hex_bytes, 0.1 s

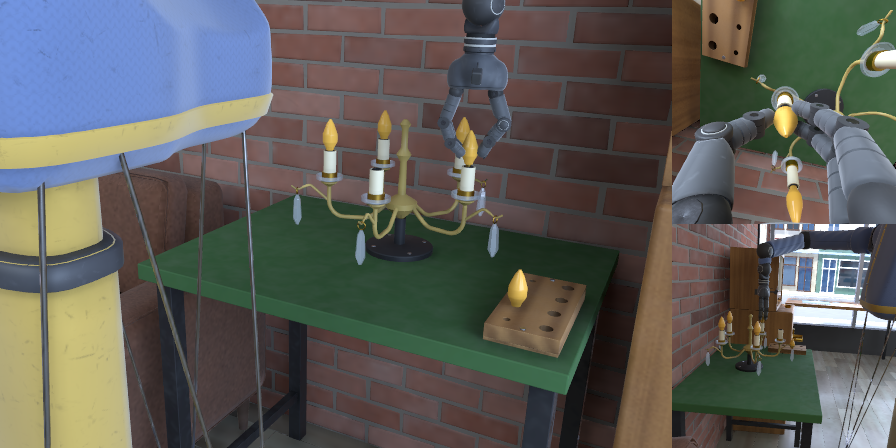R 268 262 1285, 0 100 -1, -96 0 27, 21, tips 0 -23 177, 15 19 178, -15 22 178. Base. Camera 520, 1 32 95, 100 -2 0

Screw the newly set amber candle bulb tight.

80680A7FA7F9802A48F5A800800800800800800800800800800800800
